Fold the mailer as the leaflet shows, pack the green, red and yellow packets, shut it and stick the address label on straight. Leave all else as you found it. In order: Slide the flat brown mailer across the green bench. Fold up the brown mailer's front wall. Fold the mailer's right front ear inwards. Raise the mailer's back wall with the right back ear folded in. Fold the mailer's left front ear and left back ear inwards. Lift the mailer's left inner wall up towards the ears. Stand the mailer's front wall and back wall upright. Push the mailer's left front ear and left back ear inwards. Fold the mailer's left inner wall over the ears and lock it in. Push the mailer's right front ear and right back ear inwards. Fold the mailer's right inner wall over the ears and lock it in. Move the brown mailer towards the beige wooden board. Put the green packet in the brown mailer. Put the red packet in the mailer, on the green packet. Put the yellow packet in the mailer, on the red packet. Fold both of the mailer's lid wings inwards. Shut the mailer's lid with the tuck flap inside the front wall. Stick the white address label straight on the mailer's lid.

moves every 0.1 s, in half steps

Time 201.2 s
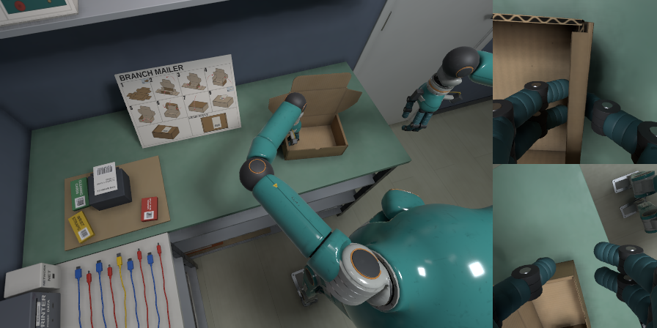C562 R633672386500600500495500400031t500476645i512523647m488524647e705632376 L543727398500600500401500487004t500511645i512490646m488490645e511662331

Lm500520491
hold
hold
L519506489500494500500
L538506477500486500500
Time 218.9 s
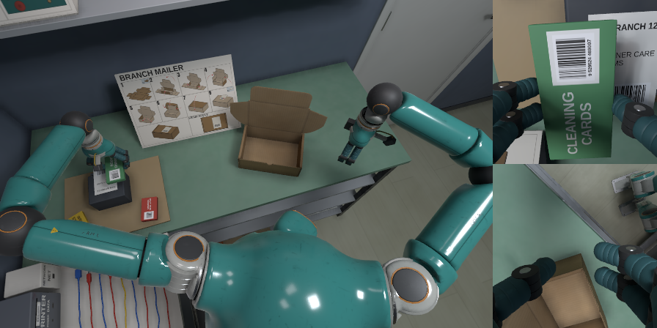C562 R580672356500600500457500410031t500476645i512523647m488524647e643632319 L395704358499600500402499480053t500537645i512466647m488468646e394630284

L616498542499510498500
L615500543501512497500
L615500543501512497500e514514562
L615498543500510500500
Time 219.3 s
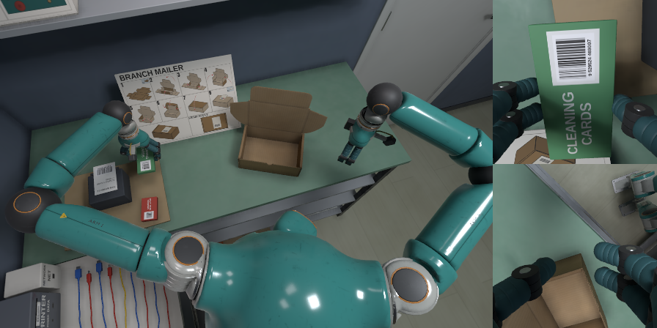C562 R580672356500600500457500410031t500476645i512523647m488524647e643632319 L420704368500600500401500489053t500537645i512466647m488468646e395634296

L615496543500510500500
L614500541499510498500
L615500543501510497500
L615498543502512499500
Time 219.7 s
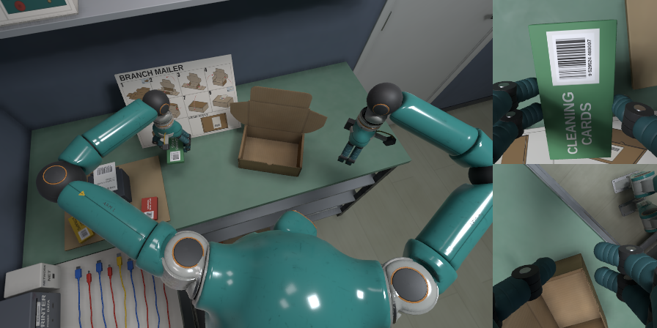C562 R580672356500600500457500410031t500476645i512523647m488524647e643632319 L445703377500600500400500496053t500537645i512466647m488468646e401638313

L615498540500512500500e553510585
L615498540500510500500e562508584
L616498542502510499500e570510581
L616498537502510499500e575510574
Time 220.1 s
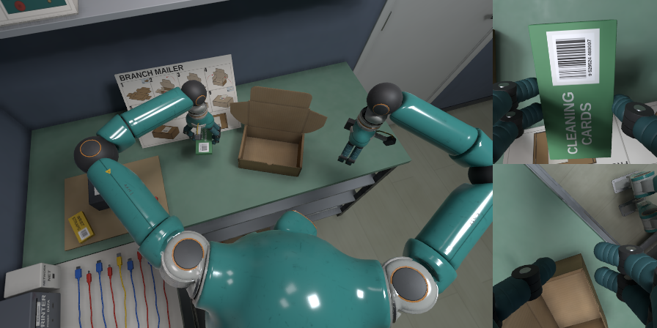C562 R580672356500600500457500410031t500476645i512523647m488524647e643632319 L470703386500600500400500504053t500537645i512466647m488468646e414640331

L617498528500510500500e581508568
L620500514500510500500e580508559
L622500501502512499500e580506552
L621500492502510499500e582504544
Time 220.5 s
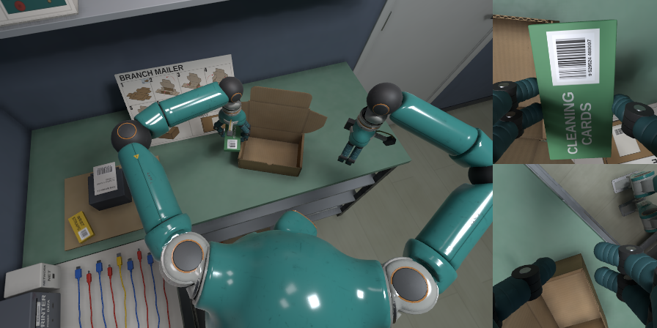C562 R580672356500600500457500410031t500476645i512523647m488524647e643632319 L496703388500600500401500512053t500537645i512466647m488468646e432642345

L621500488500508500500e588502541
L621500488e593502535
L619508489e596508531
L603524496e586514523
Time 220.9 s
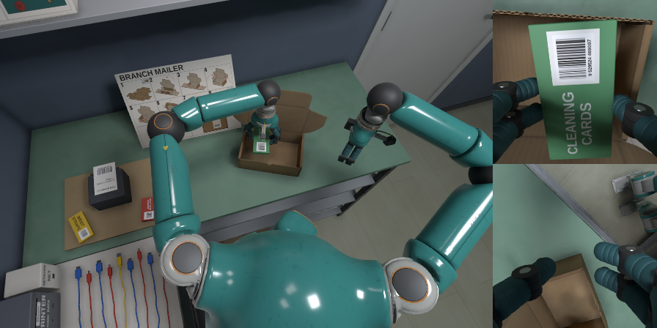C562 R580672356500600500457500410031t500476645i512523647m488524647e643632319 L521704386499600500401500515053t500537645i512466647m488468646e452642353

L580554501
L544574504
L516586504
L499594503
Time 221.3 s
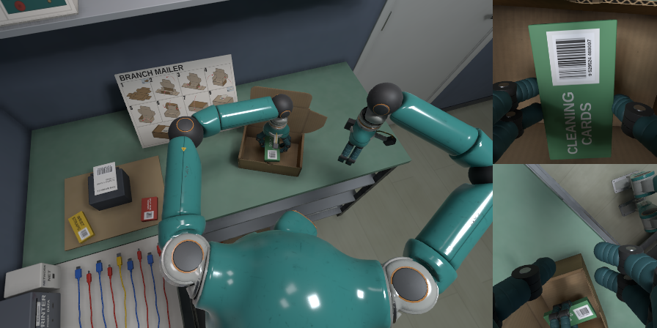C562 R580672356500600500457500410031t500476645i512523647m488524647e643632319 L530720387499600500401499515053t500537645i512466647m488468646e463651355

L498588501
L498568501
L499544503e503518498
L500520500i500510499m500513497
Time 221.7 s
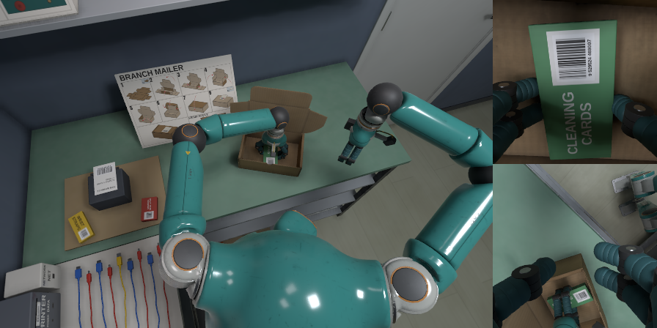C562 R580672356500600500457500410031t500476645i512523647m488524647e643632319 L530733387500600500401500515053t500537645i512466647m488468646e464659355

hold
hold
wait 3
L500498500
hold
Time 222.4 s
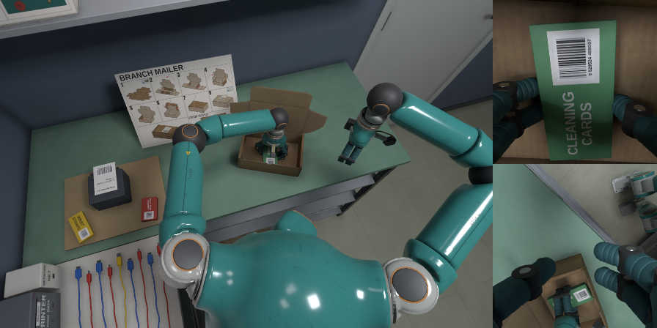C562 R580672356500600500457500410031t500476645i512523647m488524647e643632319 L529733387500600500401500515053t500537645i512466647m488469646e464659355

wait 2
Lt500493499i500505499m500506499
Lt500500499i500501500m500501500
Lt500501500i500498500m500498500
Lt500502500i500497500m500497500
Lt500503500i500496500m500496500
Lt500507500i500492500m500490500
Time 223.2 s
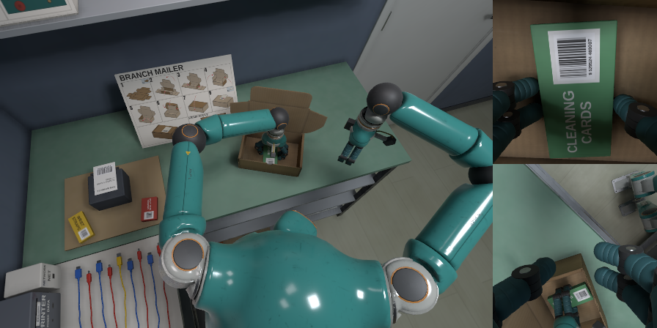C562 R580672356500600500457500410031t500476645i512523647m488524647e643632319 L529733387500600500401500515059t500541645i512463647m488466647e464659355

Lt500510500i500488500m500486500
Lt500507500
hold
hold
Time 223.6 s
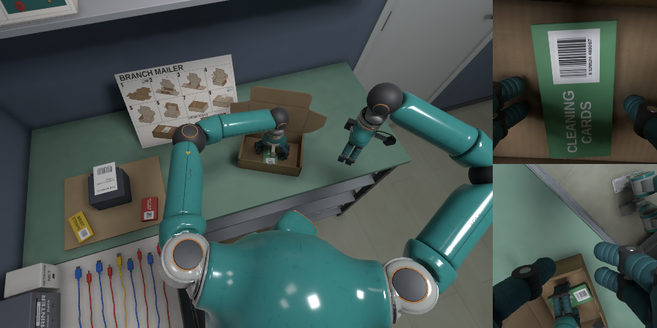C562 R580672356500600500457500410031t500476645i512523647m488524647e643632319 L529733387500600500401500515080t500549645i512452647m488452647e464659355

hold
hold
L500484500
L500456500
L500428500
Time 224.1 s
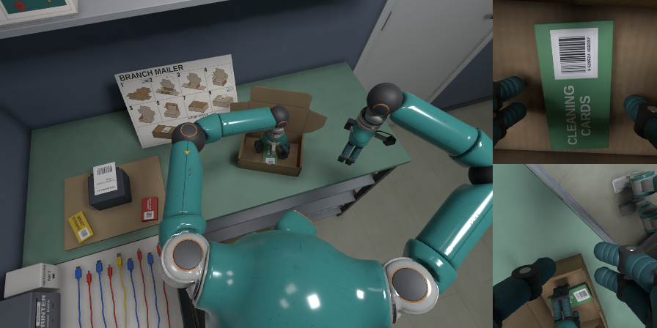C562 R580672356500600500457500410031t500476645i512523647m488524647e643632319 L529729387500600500401500515081t500549645i512451647m488452647e463657355

L500408500
L474414499
L428440497500496500500e432460487
L394462494500494500500e402468477
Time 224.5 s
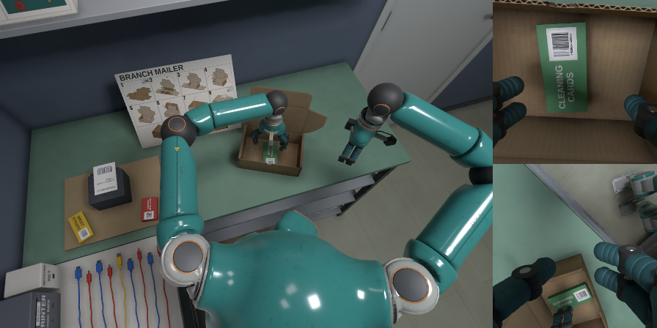C562 R581672356500600500457500410031t500476645i512523647m488524647e643632319 L523713387500600500401500514081t500549645i512451647m488452647e456648354

L381468492500492500500e395474470
L383470491498492501500e401478464
L385468492498494501500e408480455
L387466491498494501500e411480449
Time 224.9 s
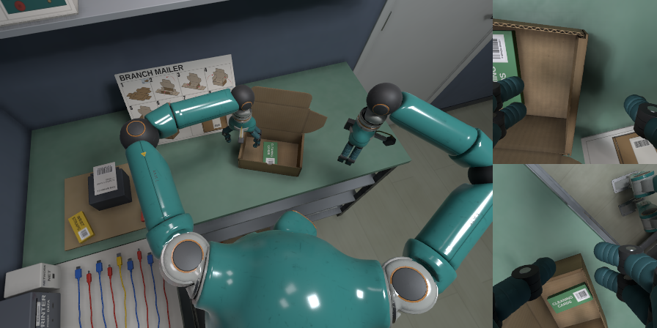C562 R580672356500600500457500410031t500476645i512523647m488524647e643632319 L497706385500600500400500508081t500549645i512451647m488452647e434643346

L384470486498492501500e414478442
L386484470498492501500
L396488451500494500500
L403496432500494500500
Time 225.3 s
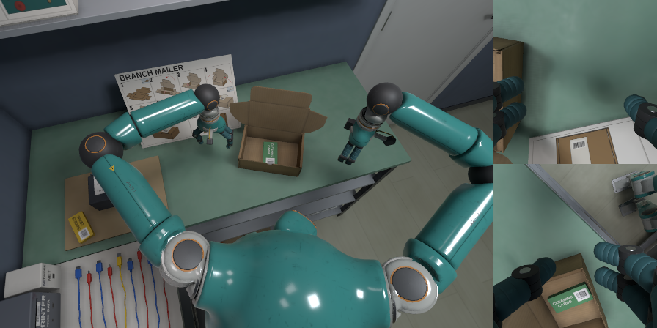C562 R580672356500600500457500410031t500476645i512523647m488524647e643632319 L474701378500600501400500503081t500549645i512451647m488452647e415639332

L409504422498492501500
L412506420498492501500
L414506419498494501500
L413506417498494501500
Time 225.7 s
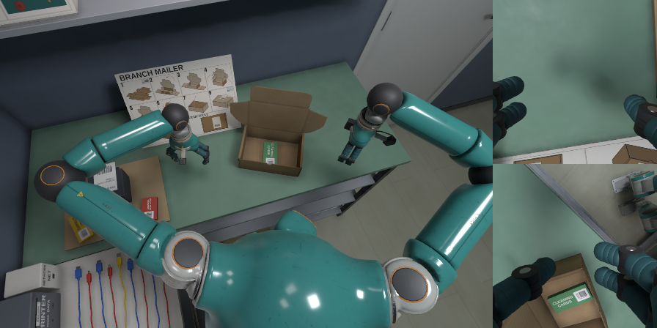C562 R580672356500600500457500410031t500476645i512523647m488524647e643632319 L454702361500600500400500498081t500549645i512451647m488452647e400635310

L414506419500492500500
L411506418500492500500
L411506418498494501500
L411508418497494499500
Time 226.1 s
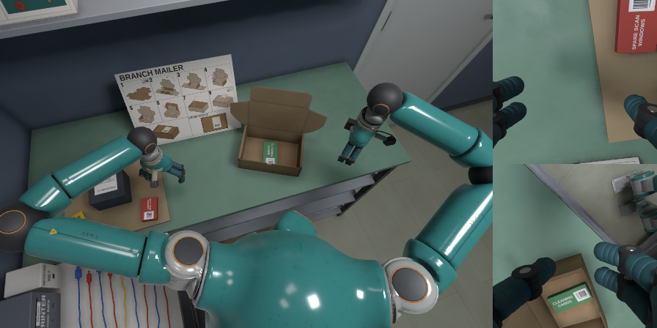C562 R580672356500600500457500410031t500476645i512523647m488524647e643632319 L435703343500600501400500493081t500549645i512451647m488452647e394629282

L413510417497492499500e507476377
L425526422500492500500e513484394
L447556432501494502500
L468558451498496501500
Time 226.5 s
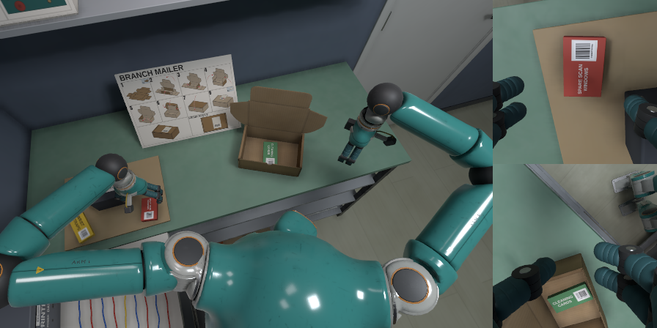C562 R580672356500600500457500410031t500476645i512523647m488524647e643632319 L420710326500600501401500487081t500549645i512451647m488452647e397624260

L488532479
hold
hold
hold
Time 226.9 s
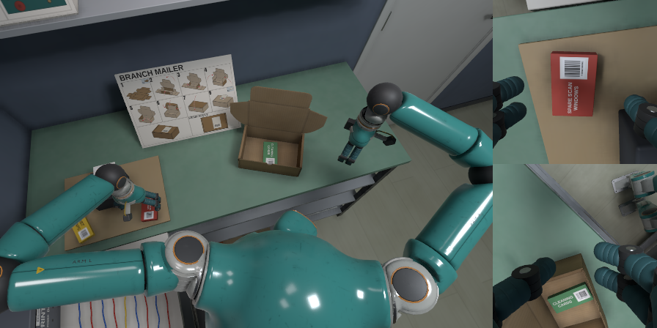C562 R580672356500600500457500410031t500476645i512523647m488524647e643632319 L418714324500600500401500487081t500549645i512451647m488452647e397624259

L500532516500496500500t500494500i500504500m500505500
L499562529500494500500
L498572524i500504500
L499564510t500499500
